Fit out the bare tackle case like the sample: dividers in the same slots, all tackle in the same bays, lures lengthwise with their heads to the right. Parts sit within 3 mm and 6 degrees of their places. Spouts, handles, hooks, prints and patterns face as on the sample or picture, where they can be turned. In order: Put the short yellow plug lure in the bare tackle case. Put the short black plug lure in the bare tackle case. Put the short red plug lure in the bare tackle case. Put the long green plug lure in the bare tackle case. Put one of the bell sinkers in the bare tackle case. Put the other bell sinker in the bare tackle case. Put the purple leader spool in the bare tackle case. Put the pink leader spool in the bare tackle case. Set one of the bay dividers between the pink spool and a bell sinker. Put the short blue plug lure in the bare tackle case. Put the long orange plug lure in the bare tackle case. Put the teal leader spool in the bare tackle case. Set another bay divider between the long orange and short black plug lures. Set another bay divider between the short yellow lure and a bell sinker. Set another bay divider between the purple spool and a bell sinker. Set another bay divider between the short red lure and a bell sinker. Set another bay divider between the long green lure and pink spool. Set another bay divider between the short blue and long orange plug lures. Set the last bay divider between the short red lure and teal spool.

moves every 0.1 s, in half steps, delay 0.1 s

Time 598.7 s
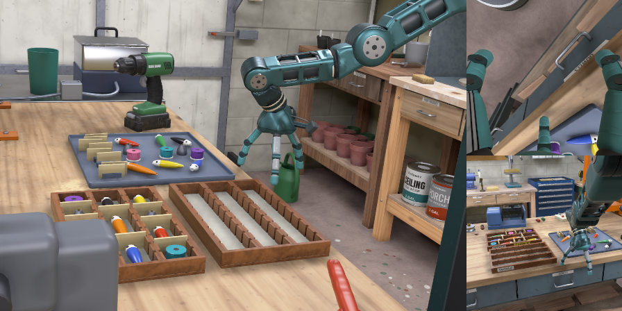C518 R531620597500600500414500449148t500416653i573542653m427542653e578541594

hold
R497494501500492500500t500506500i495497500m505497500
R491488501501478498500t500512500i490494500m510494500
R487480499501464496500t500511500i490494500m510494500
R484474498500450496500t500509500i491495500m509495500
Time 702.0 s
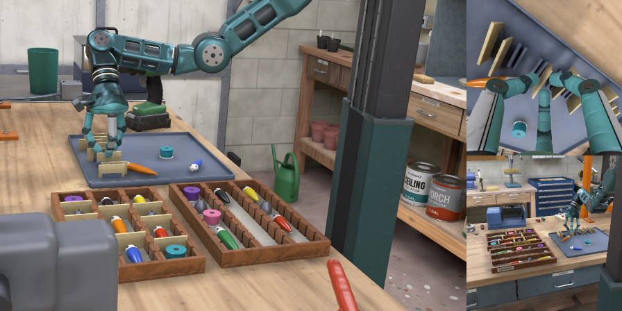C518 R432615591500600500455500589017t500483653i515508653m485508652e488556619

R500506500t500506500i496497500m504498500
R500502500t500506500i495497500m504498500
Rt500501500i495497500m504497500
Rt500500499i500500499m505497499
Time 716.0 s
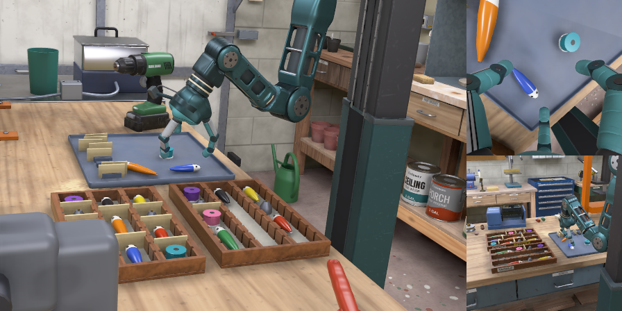C518 R477608593486591538566480573098t500443652i550529652m450529652e540584622

R503516500500498500500
R503532500
R503536500
R501532498t500503500i497498500m503498500
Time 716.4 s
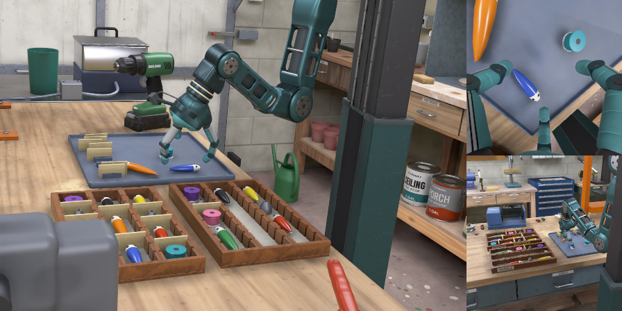C518 R477612593486591538565479573098t500443652i550529652m450529652e541584623

R500524500t500506500i495497500m505497500
R500514500t500505500
R500508500t500505500i496497500m505497500
Rt500502500i496498500
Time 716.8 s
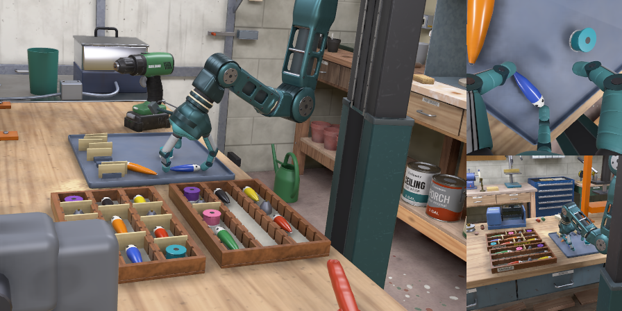C518 R477617593486591538565479573088t500448652i545526652m454526652e543584625

Rt500506500i492495500m508495500
Rt500509499i488493499m512493499
R500500500t500509499
Rt500509499i495497499m509494499
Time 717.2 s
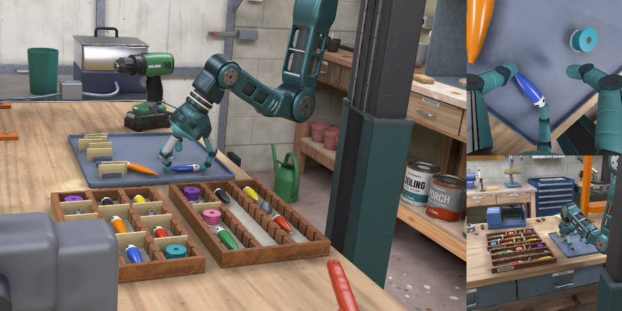C518 R477618593486591538565480573077t500450652i536521652m457525653e543584625

R500498500t500506499i502501500m506496499
R500482500t500505500i505503501m504497500
R500466500t500504500i505503501m504498500
R501456498500498500500t500503500i504502501m503498500
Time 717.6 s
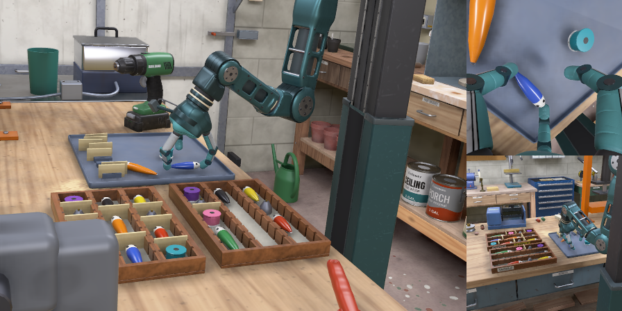C518 R477615593486591538565480573078t500450652i536521652m457525653e543584624

R505456491500494500500i503502500
R515466468498484496500t500502500
R525478443495474493500i502501500m503498500
R533488419493462492500
